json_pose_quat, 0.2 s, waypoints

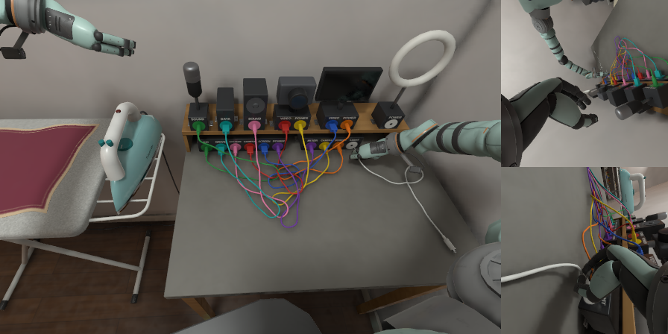R 477 -537 19, 42 -13 -90, 30 95 0, 0, tips 15 30 90, 16 44 92, 5 38 53. L 637 46 380, 53 -66 -53, 78 63 0, 20, tips 13 -23 105, 18 -55 105, 4 -56 105. Base. Head -19 46. Camera 121 -28 606, 57 -22 -79, -32 -95 3
{"right": {"position": [0.477, -0.537, 0.019], "rotation": [0.222, 0.149, 0.963, -0.034], "gripper": 0.000, "thumb": [0.015, 0.030, 0.090], "index": [0.016, 0.044, 0.092], "middle": [0.005, 0.038, 0.053]}, "left": {"position": [0.637, 0.046, 0.380], "rotation": [0.436, 0.379, 0.790, -0.208], "gripper": 0.020, "thumb": [0.013, -0.023, 0.105], "index": [0.018, -0.055, 0.105], "middle": [0.004, -0.056, 0.105]}, "base": [0.000, 0.000, 0.000], "head": [-0.332, 0.811]}

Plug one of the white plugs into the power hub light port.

{"right": {"position": [0.483, -0.539, 0.017], "rotation": [0.223, 0.148, 0.963, -0.036], "thumb": [0.015, 0.036, 0.088], "index": [0.016, 0.038, 0.089]}, "left": {"index": [0.018, -0.056, 0.106]}}
